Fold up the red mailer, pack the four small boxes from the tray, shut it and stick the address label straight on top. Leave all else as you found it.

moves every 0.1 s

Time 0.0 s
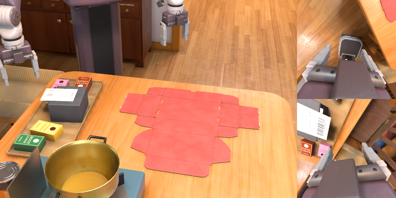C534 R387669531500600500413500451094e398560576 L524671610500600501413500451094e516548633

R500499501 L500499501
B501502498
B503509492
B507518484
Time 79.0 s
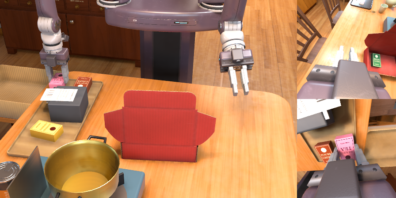C534 R411684558500600500401500512048e418557563 L565652481505557418401511501020e563551520

R522452481500500500500
R534472469
R543491460
R548501456
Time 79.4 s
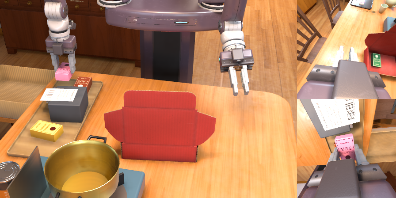C534 R423670546500600500401500512048e429544553 L565652481505557418401511501020e563551520

R548503457
R543503463499499499500
R535502469
R531502473
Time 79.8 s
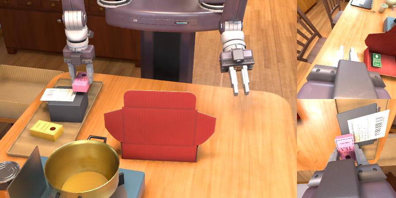C534 R441671529500600500401500511048e444545538 L565652481505557418401511501020e563551520

R525502479
R518502485499499500500
R514502489
R513501490500500499500
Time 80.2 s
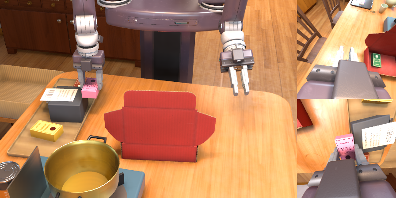C534 R449672521499600500401499510048e452546533 L565652481505557418401511501020e563551520

R513501490
R513501490
R512501490
R517500484
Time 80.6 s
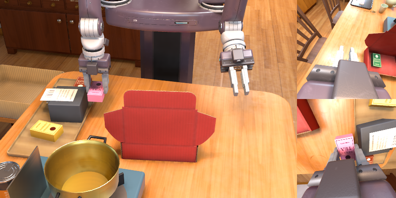C534 R454672517500600500401500511048e456547531 L565652481505557418401511501020e563551520

R530500471499499500500
R542501460
R547502455
R548502454
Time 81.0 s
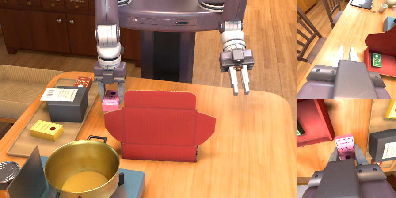C534 R470673502499600500400499510048e469551527 L565652481505557418401511501020e563551520

R547501454
R546501455499499499500
R546501455
R540501462
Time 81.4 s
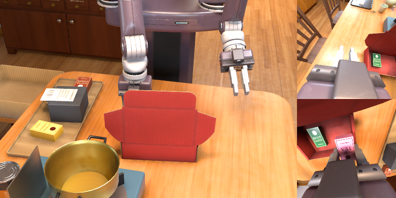C534 R490674483500600500400500509048e481561523 L565652481505557418401511501020e563551520

R522500478
R506499493
hold
hold
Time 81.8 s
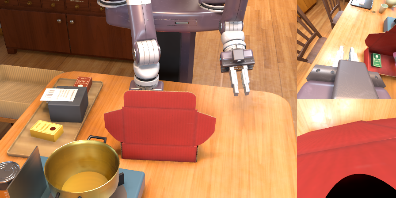C534 R496674477500600500400500509048e484565522 L565652481505557418401511501020e563551520

R499499501
hold
R498500501
hold
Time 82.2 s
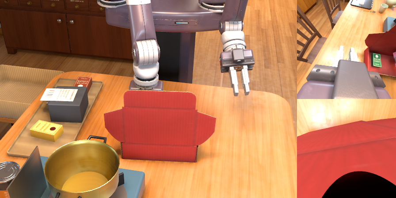C534 R496674477500600499400500509048e484565522 L565653481505557418401511501020e563551520

hold
hold
R500516500
R500533500
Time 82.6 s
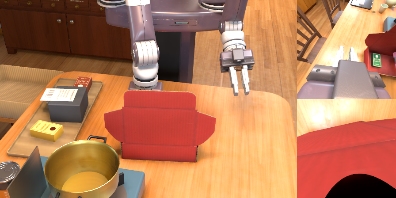C534 R496677477500600499400500509048e484567521 L565652481505557418401511501020e563551520

R499542501
R499540501
R499529502
R500516501500500500512
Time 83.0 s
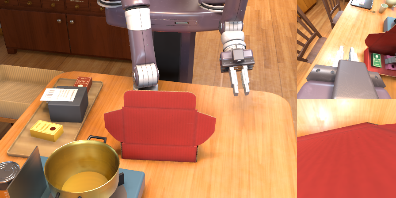C534 R495693477500600500400500509048e485580518 L565653481505557418401511501020e563551520

R500507501
hold
R499501501
hold
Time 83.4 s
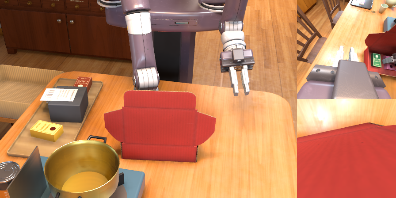C534 R495695477500600500400500509060e485582518 L565652481505557418401511501020e563551520

hold
hold
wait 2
R500471501
R497446503499500500510
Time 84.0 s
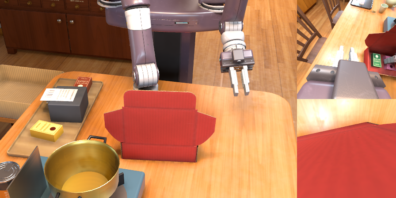C534 R495688477500600500400500509060e485579518 L565653481505557418401511501020e563551520

R486444514
R472463529
R460481540
R453493546501501500500
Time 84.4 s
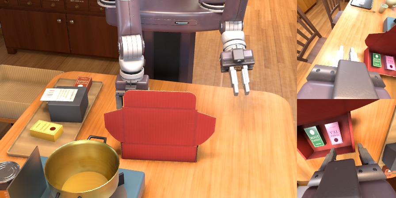C534 R485675487500600499400500509070e478558524 L565652481505557418401510501020e563551520

R451499550
R451500550
R451500550
R452500550
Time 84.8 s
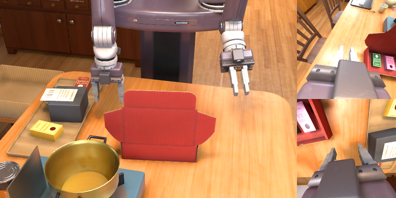C534 R462675509501600499400501510070e465551527 L565652481505557418401511501020e563551520

R451500550501501500500
R451501550
R451501550
R454500551
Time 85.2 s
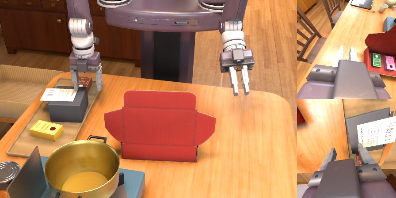C534 R442676529501600499401501511070e446549532 L565652481505557418401511501020e563551520

R462499555500501500500
R474499561
R486499567
R495499564
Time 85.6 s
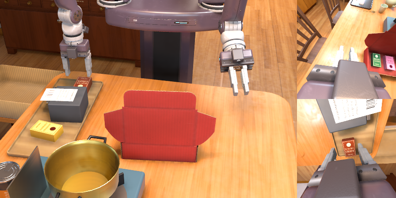C534 R432676554501600499401501511070e425549544 L565652481505557418401511501020e563551520

R500499542
hold
R501500503
hold
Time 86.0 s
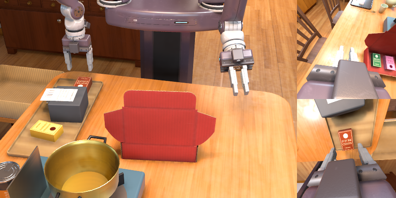C534 R432676561501600499401501511070e419551549 L565652481505557418401511501020e563551520

R500502501
R499516503501501501500
R499532505
R499538504
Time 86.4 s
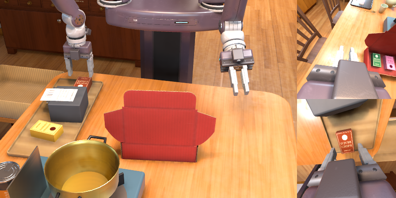C534 R432685562500600501401500512070e416560546 L565652481505557418401511501020e563551520

R499535503
R500523502
R501513502500500501497
R501505501
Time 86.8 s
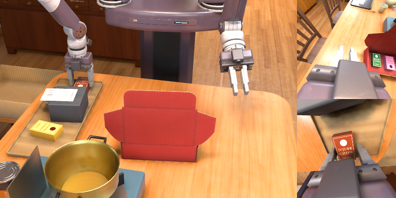C534 R431694563499600501401499512067e412573544 L565652481505557418401511501020e563551520

R501502501500500500497
R500500500
R500500500500500500497
Re506496506
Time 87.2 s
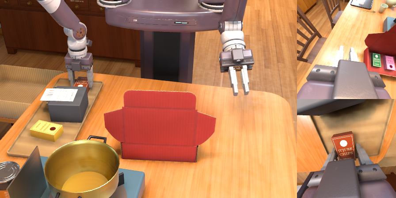C534 R431695563500600501401499512061e412573543 L565652481505557418401511501020e563551520

R500499501499500500497e506496506 Le500500499
hold
R501499501500500500497
hold
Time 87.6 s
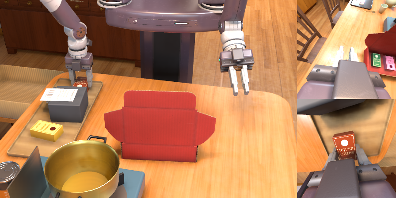C534 R432694563499600501401499512055e413573545 L565652481505557418401511501020e563551519

R500499500500500500497
hold
R500495501
R500473501
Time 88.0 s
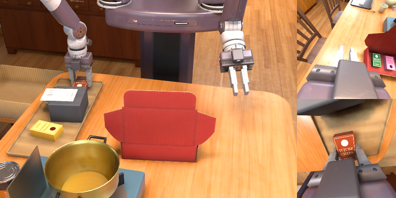C534 R431693563500600501401499512054e413572545 L565652481505557418401511501020e563551519

R501449498499500499500
R502440488e536427520 Le500500499
R502447476501500499500e546436514
R503467458507500496500
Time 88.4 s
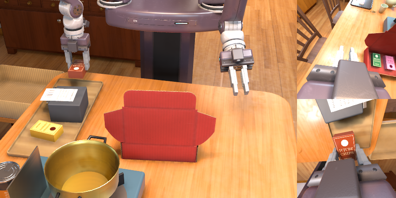C534 R432670555501600501401501512054e426546552 L565652481505557418401511501020e563551519

R505485444512500492500
R517497442510500495500
R529501448505499500500
R543503456500499502500
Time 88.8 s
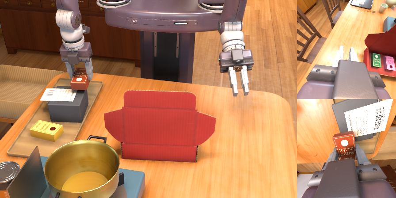C534 R441670532505599513401503512054e441544540 L565653481505557418401511501020e563551519

R550503460497499503500
R552504462495499503500
R552505462493499502500
R552505461492499501500
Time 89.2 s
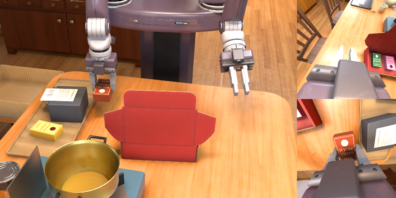C534 R460671518500600508401499511054e461547533 L565652481505557418401511501020e563551519

R552505462493499500500
R553506462495500499500
R552506463
R551504463499499499500
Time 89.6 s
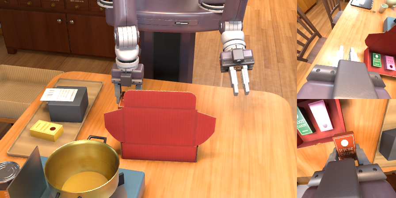C534 R484674501499600501401499511054e477552529 L565652481505557418401511501020e563551519

R552503462
R552503462
R552503462499499500500
R552503462
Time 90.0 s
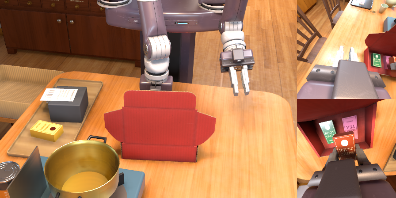C534 R505675485499600501400499509054e489562526 L565652481505557418401511501020e563551519

R548503466
R531502479
R512501492
hold
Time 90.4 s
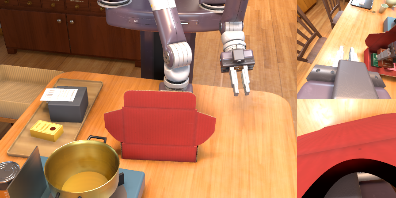C534 R516676477499600501400499509054e496572524 L566653481505557418401511501020e563551519

hold
R499517501
R499533501499500499500
R499530501
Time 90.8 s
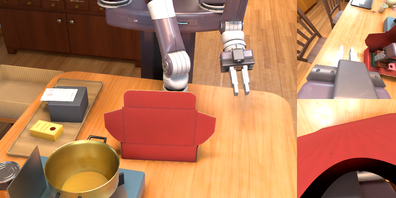C534 R516685477500600501400500509054e496578523 L566653481505557418401511501020e563551519

R499517501499500500513
R499507501
R499503502
hold
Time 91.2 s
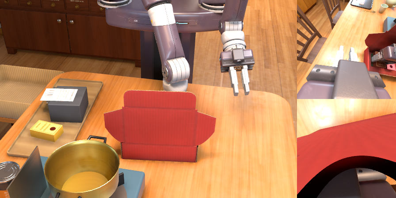C534 R516688477499600500400499509067e497582522 L565652481505557418401511501020e563551519

hold
R498476501
R491456503500498500504
R468464506500489500500
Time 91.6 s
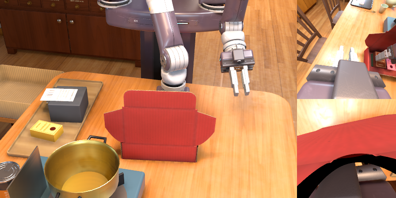C534 R514677477500600499400500506071e495573524 L566653481505557418401510501020e563551519

R444486511501480500500
R431497512501475500500
R428499512501474500500
R429499512500474500500
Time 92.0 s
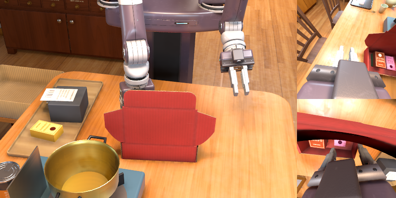C534 R486676481501600500404501471071e480564523 L565653481505557418401511501020e563551519

R430499513500474501500
R430499513500474501500
R430499513500474501500
R430499512500474501500
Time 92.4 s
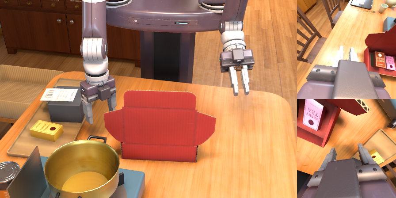C534 R456676486501600499422500437071e462560524 L565652481505557418401511501020e563551519

R429499512501474501500
R430499512501475501500
R430499512500474501500
R429499512500474501500
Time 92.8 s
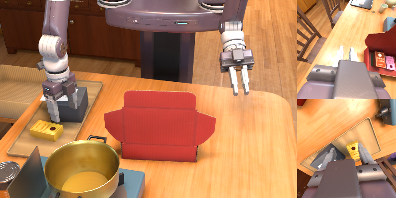C534 R427676490501600500450500413071e443561527 L565652481505557418401511501020e563551519

R434499511500476501500
R458499508500485501500
R484499504500494501500
hold
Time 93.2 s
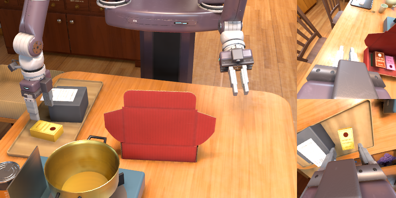C534 R413676492501600500467500406071e432563530 L565652481505557418401511501020e563551519

hold
hold
hold
hold
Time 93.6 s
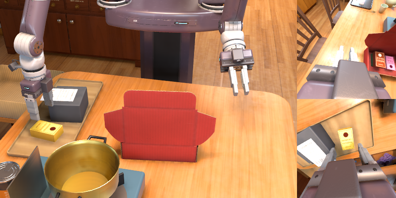C534 R413676492500600500467500406071e432563530 L565652481505557418401511501020e563551519

hold
R501499501
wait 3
R502516499
R503533498
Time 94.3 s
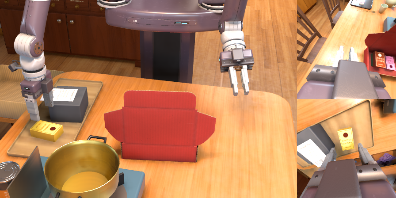C534 R413678492500600500467500406071e432565530 L565652481505557418401511501020e563551519

R503540499500501500500
R501536499
R500524500
R500512501499500501497
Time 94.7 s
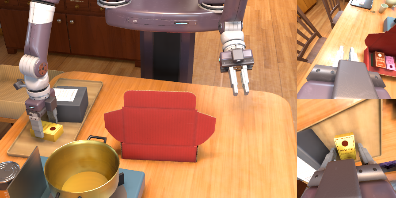C534 R414693491500600501466501406071e431577526 L565652481505557418401511501020e563551519

R501505501
R501503501500500500497
hold
R500499501500500500497
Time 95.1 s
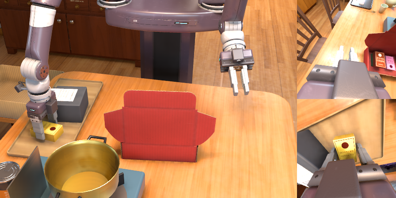C534 R414695491500600500466500406066e431579526 L565652481505557418401511501020e563551519

hold
R500499501500500500497
hold
R500499501499500500497
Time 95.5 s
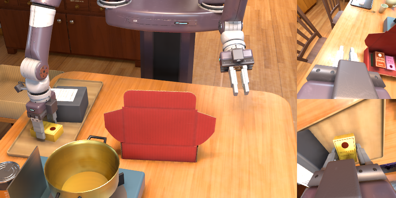C534 R414694491500600500466500406060e431579526 L565652481505557418401511501020e563551519

hold
R501499501500500500497
hold
R501499500500500500497
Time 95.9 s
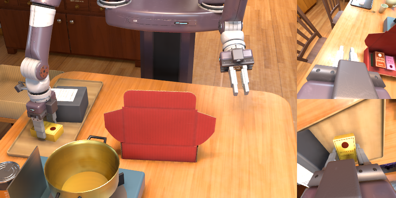C534 R414694492500600500466500406054e431579526 L565652481505557418401511501020e563551519

hold
hold
R501471501
R506447500500503500500
R525447496500511501500e520454503 Le500500501
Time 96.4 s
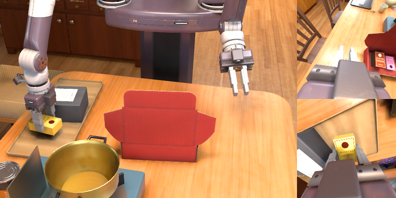C534 R414684491500600499465500406054e432570528 L565652481505557418401511501020e563551519

R546463493500520500500
R559482490500526500500
R565494489500530499500
R567499489500531499500
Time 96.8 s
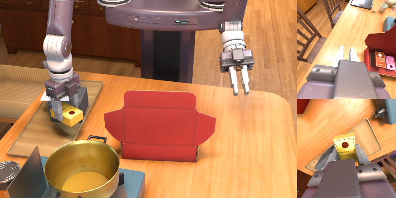C534 R436675487499600499435499424054e447560526 L565653481505557418401511501020e563551519

R568499489500531499500
R567499489500530499500
R568499489500531499500
R568499489500531499500
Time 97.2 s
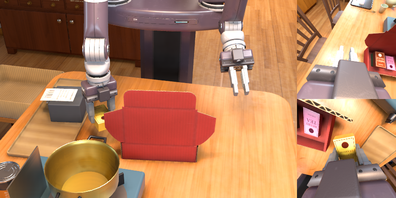C534 R464675482499600500409499460054e465561523 L565652481505557418401511501020e563551519

R568499489500531499500
R567499489500530499500
R563499489499529499500
R540500494499518500500
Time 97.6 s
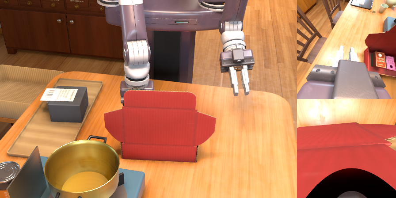C534 R492675478499600500400499502054e482565523 L565653481505557418401511501020e563551519

R516499499500507499500
hold
hold
hold
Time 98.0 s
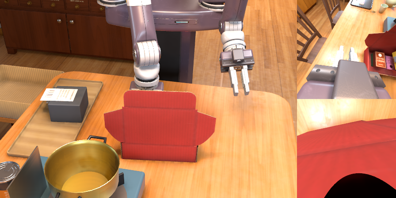C534 R496675477500600500400500508054e484566523 L565652481505557418401511501020e563551519

hold
R499510501
R499522501
R499527501
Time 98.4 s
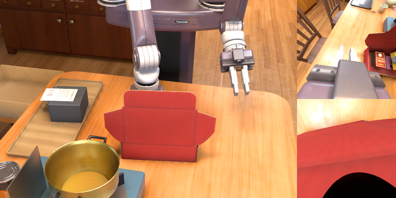C534 R496680477500600501400500508054e484570521 L565652481505557418401511501020e563551519

R500525500499500500500
R500518501
R499510502499500500512
R499504501
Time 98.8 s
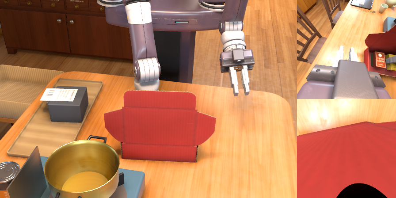C534 R496688477500600500400500508056e485576520 L565653481505557418401511501020e563551519

R499502501
hold
hold
hold
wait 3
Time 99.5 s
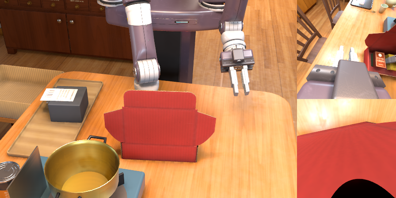C534 R496689477500600500400500508066e485577520 L565653481505557418401511501020e563551519

R499499501
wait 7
R497476504494500499500 L485494497500500501494
R494456506488500498500 L472489494501501501500
R492461507485500497500 L472488495
